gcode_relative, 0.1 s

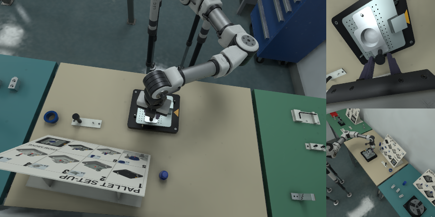R 762 -103 102, -1 0 -100, 21 98 0, 34. Base. Camera 1048 -114 777, -42 7 -90, -8 99 11

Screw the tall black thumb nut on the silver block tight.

G91 G1 X0.0 Y0.0 Z0.0 A0.3 B0.0 C12.1 S34.0
